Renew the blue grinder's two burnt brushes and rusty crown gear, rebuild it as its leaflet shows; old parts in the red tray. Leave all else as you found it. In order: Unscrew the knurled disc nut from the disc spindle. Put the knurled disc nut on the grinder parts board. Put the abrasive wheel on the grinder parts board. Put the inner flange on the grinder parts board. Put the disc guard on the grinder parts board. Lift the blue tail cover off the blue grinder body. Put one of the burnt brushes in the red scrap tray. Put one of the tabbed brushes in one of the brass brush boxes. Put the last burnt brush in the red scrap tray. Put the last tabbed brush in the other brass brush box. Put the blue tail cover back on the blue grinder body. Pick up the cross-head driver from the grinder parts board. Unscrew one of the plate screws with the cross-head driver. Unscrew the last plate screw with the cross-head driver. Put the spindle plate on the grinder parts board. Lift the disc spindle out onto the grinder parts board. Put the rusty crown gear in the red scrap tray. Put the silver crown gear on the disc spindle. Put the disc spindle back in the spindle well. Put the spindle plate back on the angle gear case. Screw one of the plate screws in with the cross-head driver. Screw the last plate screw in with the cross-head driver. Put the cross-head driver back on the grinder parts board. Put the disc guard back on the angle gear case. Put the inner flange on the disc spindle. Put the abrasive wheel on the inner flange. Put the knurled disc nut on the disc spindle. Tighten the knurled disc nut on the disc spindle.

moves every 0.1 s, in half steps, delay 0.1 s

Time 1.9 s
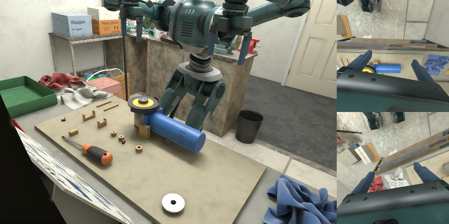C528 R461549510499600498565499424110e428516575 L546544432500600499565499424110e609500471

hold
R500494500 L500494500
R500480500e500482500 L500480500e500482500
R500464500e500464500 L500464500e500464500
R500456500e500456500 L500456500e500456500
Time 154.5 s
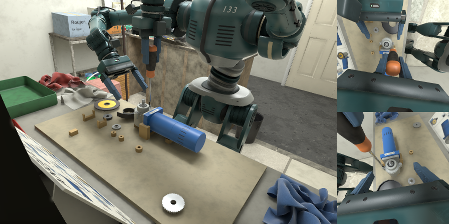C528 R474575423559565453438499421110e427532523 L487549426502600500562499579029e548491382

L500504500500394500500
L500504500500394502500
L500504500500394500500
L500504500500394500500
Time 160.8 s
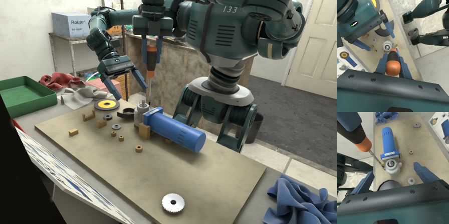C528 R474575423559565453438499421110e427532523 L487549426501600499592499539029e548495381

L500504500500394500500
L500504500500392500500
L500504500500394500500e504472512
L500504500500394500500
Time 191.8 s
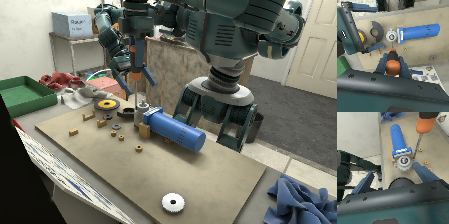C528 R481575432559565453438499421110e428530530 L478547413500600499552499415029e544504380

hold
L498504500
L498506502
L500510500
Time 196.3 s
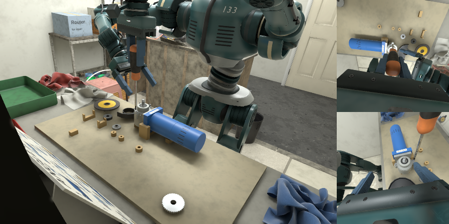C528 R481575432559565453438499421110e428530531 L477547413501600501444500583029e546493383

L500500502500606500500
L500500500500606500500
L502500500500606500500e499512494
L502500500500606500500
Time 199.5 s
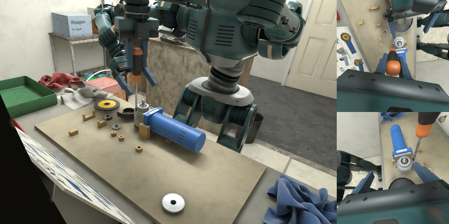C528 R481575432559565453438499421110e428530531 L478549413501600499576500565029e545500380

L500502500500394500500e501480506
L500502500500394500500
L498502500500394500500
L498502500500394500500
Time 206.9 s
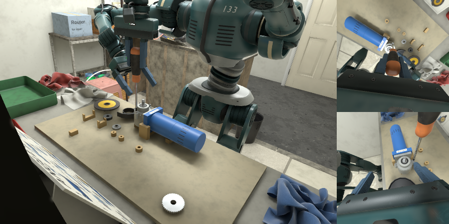C528 R481575432559565453438499421110e428530530 L478548412500600501401499512029e547489384

L500502500500394500500
L500502500500402500500
L500502500500438500500
hold
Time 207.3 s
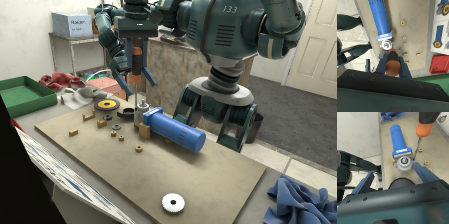C528 R481575432559565453438499421110e428530531 L478548412499600500418499443029e547485386

hold
hold
L500494500
L500486500500508500500
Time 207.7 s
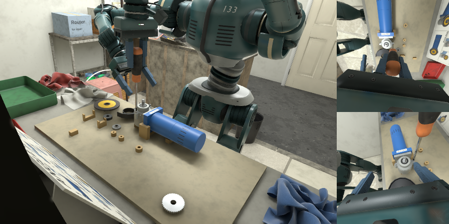C528 R481575432559565453438499421110e428530531 L478548412499600500421499439029e547485386

L500486500500544500500
L500494500500584500500
L500500500500604500500
L498500500500606500500
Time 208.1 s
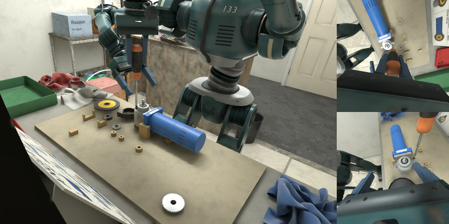C528 R481575432559565453438499421110e428530531 L478547412499600501401499488029e547488385

L500500502500604500500
L500500502500604500500
L500500500500606500500
L500500500500606500500
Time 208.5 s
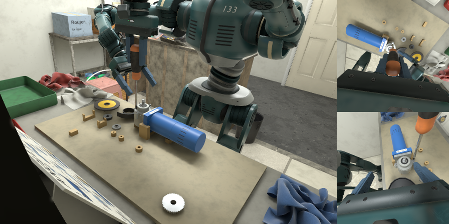C528 R481575432559565453438499421110e428530531 L477547413500600501422500563029e546493383

L500500500500606500500
L500500500500606500500
L500500500500606500500
L502500498500606500500
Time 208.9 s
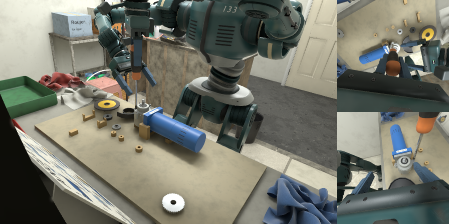C528 R481575432559565453438499421110e428530531 L477547413501600500491500600029e546497381

L500498500500606500500
L500500500500606500500
L498500500500606500500
L500500500500606500500e498510498
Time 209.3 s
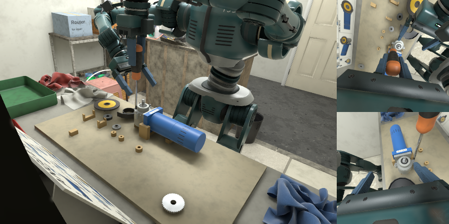C528 R481575432559565453438499421110e428530531 L477547413501600500558500582029e545500381

L500500500500606500500
L500500500500604500500
L500500500500606498500
L500500500500606498500
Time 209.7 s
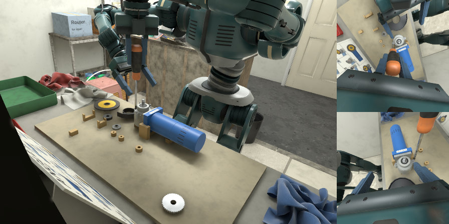C528 R481575432559565453438499421110e428530530 L478547413501600499600499506029e544503380

L500500500500606500500
L500498500500606500500
L500498500500606500500
L500500500500598500500
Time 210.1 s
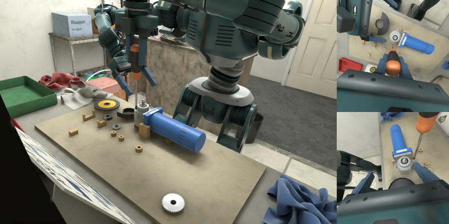C528 R481575432559565453438499421110e428530531 L478546413500600499573499432029e544506380

L500500500500562500500
hold
hold
hold
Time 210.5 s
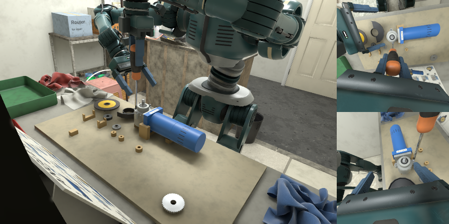C528 R481575432559565453438499421110e428530531 L478547413499600499552499415029e544506380

L500502502
L500504502
L502510500
L502514500500494500500
L500510500500456500500
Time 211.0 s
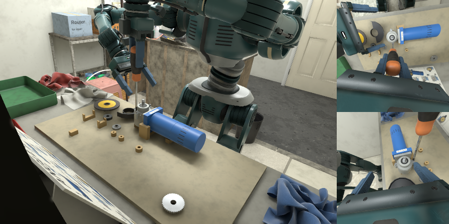C528 R481575432559565453438499421110e428530531 L478548413499600498554499416029e544507380

L500504500500416500500
L500504500502398500500
L500504500502394500500e502484502
L500504500500392500500
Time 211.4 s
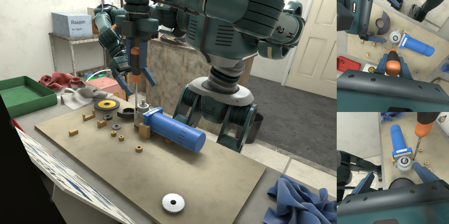C528 R481575432559565453438499421110e428530530 L478548413500600499595499470029e544505380

L502504500500392500500
L502504500500394500500
L500504500502394500500
L500504500502392500500
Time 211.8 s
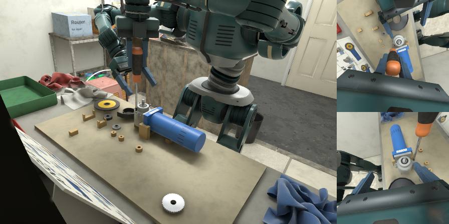C528 R481575432559565453438499421110e428530530 L478548413501600499588500548029e545502380

L500502502500392500500
L500502502500394500500
L500502502502394500500
L500502502502392500500
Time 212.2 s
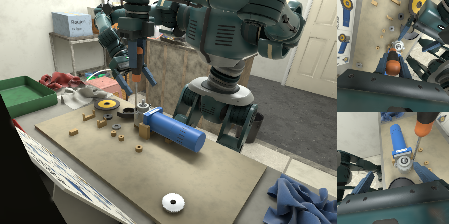C528 R481575432559565453438499421110e428530530 L478548413501600500526500597029e546500380

L500502502502394500500
L500502502502394500500
L500504500502394500500
L500504500502394500500
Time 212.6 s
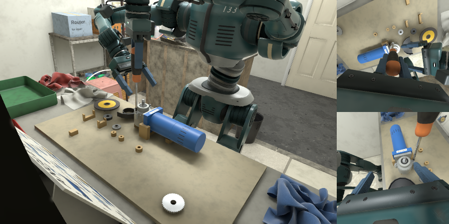C528 R481575432559565453438499421110e428530530 L478548413500600501449500586029e546496381

L498504500502394500500
L498504500502394500500e501480508
L498504500500394500500
L500502502500394500500
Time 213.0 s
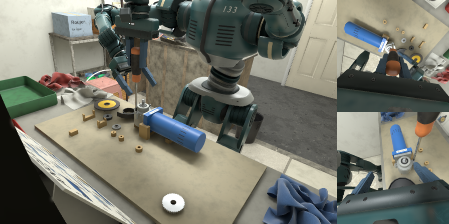C528 R481575432559565453438499421110e428530531 L478548413499600501403499522029e547492383

L500502500500394500500
L500502500502394500500
L500502500502402500500
L500502500500440500500
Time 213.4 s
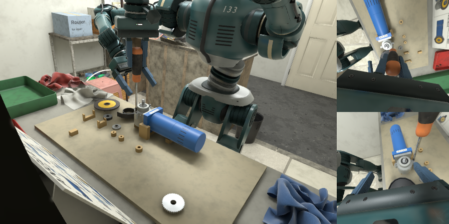C528 R481575432559565453438499421110e428530530 L478548412499600500415499447029e547488385

L500502500500478500500
hold
hold
R499502496504494514460 L500478500
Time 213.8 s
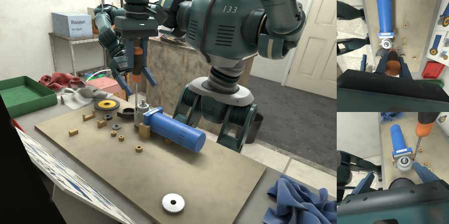C528 R481575432559565453438499421110e428530531 L478548413499600500421499439029e547487385

R499506494506488527460 L504456499502502502500
R501506492507486531460 L521456489510502511500
R502504490509484531460 L543474477517500522500
R504504483509484531466 L560490469520500527500
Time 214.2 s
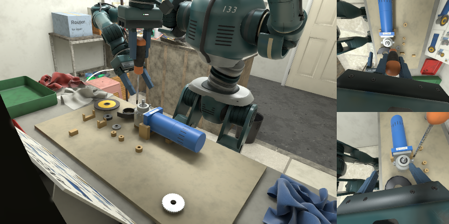C528 R481576431548579462448491415078e426528521 L483541410490599507421496439029e557485379

R503504481508484529500 L572504465522500527500
R501502482508484529500 L574510467522502525500
R503500481510482529500 L572514467522502525500
R503500477512482527500 L570518467522500527500e629552471
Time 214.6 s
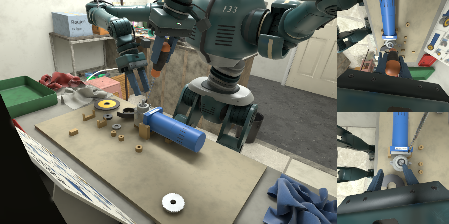C528 R482577426533590473462486408053e425525507 L498543403470593523422490438029e585494366

R504502475512482527500 L566524468522500527500e627560483
R505502477512482527500 L551530474522500525500
R503502479512480527500 L536534483520500523500
R501504482514480526500 L519530491512500514500
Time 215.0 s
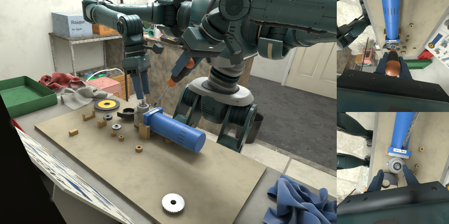C528 R483577421517597485478489403053e428520490 L510549398452580537425484436029e609508365

R500506486516480524500e523474434 L506524497
R499508490516480524500 L500514500500500500500
R499512494515482522500
R502526498510490513500 L500500500
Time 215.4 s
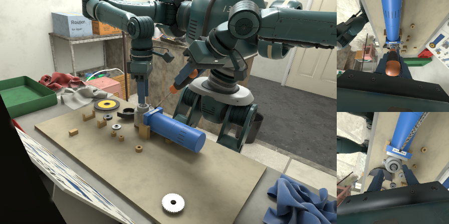C528 R483579419500600498494498400053e433516477 L511553397451578538425484436029e611510365

R500540498
R498536500
R500522500
R500512500
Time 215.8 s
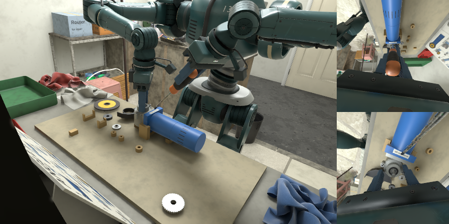C528 R483586419498600500495500400053e434519475 L511552397451578538425484436029e611510365

hold
R500500500
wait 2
R500498498
R500498498500500500460
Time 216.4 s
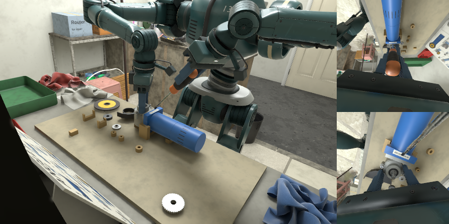C528 R483586418498600500495500400053e434519475 L511552397451578538425484436029e611510365

R500498498500500500460
R500500500500500500460
R500500500500500500460
R500500500500500500490
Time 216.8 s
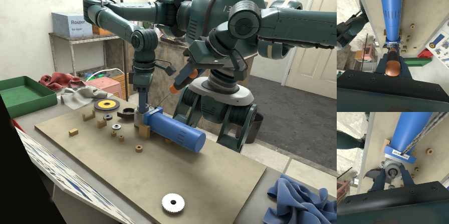C528 R483586418498600500495500400039e434519475 L511552397451578538425484436029e611510365

R500500500500500500490
R500500500500500500490
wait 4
R500494500
R500488502
R500488502
hold
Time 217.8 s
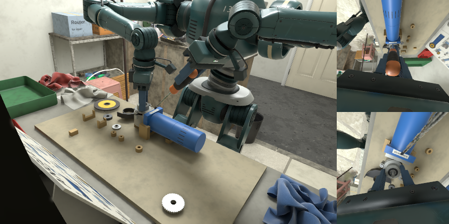C528 R483584418498600500495500400039e434518475 L511552397451578538425484436029e611510365

hold
R500500500
R500498500
R500482500
R500466500
R500460502
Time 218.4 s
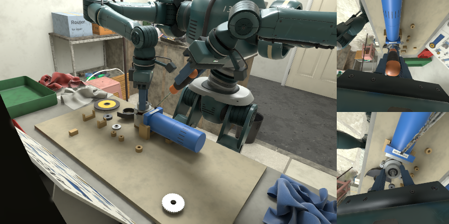C528 R483582418498600500495500400039e434517475 L511553397451578538425484436029e611510365

R500458502
R500458500
R497458496
R487462482
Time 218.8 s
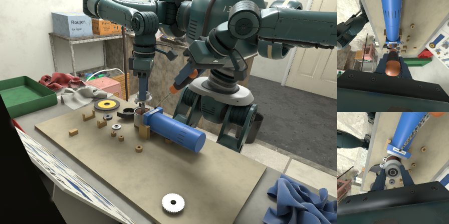C528 R483574419498600500495500400039e434513476 L511552397451578538425484436029e611510365

R472470464
R460494445
R450518433
R445536429
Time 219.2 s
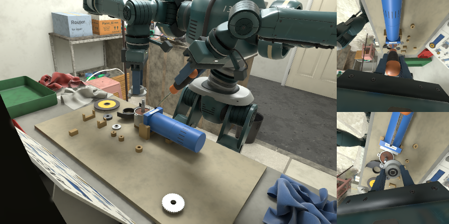C528 R476569409499600500495500400039e436513472 L511552397451578538425484436029e611510365

R445544431
R448550437
R450554439
R451562441
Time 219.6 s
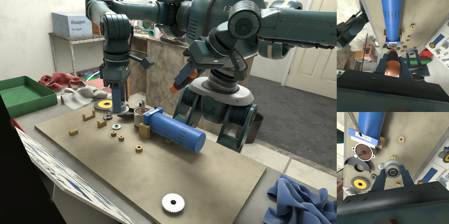C528 R464579395499600500495500400039e440519464 L511552397451578538425484436029e611510365

R453568444
R466568459
R480562475
R490552487
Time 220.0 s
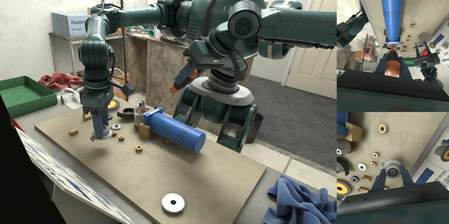C528 R456593384499600500495500400039e447527458 L511553397451578538425484436029e611510365

R495542497498502502500
R500530500
R500518500
R500508500
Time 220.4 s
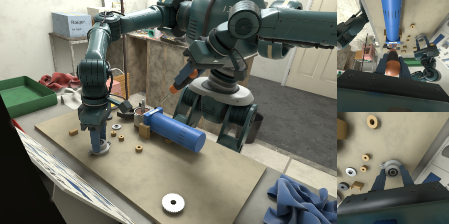C528 R455601383498600500494500400039e448531457 L511552397451578538425484436029e611510365

hold
hold
R500500500500500500514
R500500500500500500513
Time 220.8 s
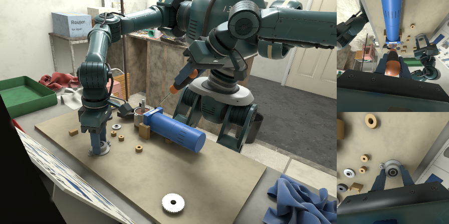C528 R455602383498600500494499400039e448531457 L511552397451578538425484436029e611510365

hold
hold
hold
hold
R500484500 L500510500
